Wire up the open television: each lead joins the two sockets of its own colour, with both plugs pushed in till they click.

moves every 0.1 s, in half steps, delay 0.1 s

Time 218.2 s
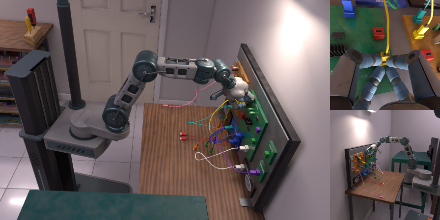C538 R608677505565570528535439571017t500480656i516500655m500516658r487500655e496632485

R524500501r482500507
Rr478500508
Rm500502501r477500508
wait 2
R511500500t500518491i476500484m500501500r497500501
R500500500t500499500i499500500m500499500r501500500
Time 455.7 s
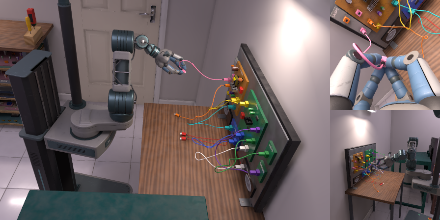C538 R540687579586551494449586509014t500480658i513500654m500512658r488500657e468630530

R504500501500502500500
R513498504501502499500
R521498510503502497500
R528498511504504496500
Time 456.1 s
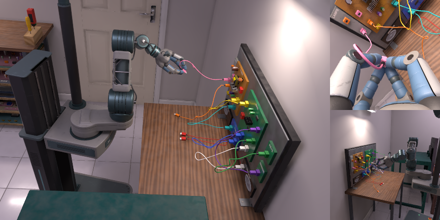C538 R541687579586551493450586510014t500480658i513500654m500512658r488500657e468630531

R534496514504506493500
R542494517506506492500
R548494517509506489500e510504533
R554494517509506486500e510502538
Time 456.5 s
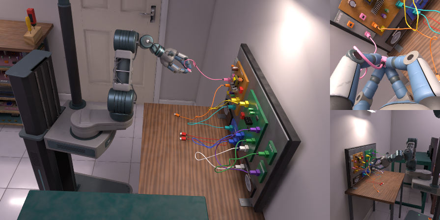C538 R548686582587548491454587515014t500480658i513500654m500512658r488500657e470632536

R555494521509506486500e511504540
R561494518509506486500e515508544
R564494516509506483500e515510544
R564494513511506480500e515512547
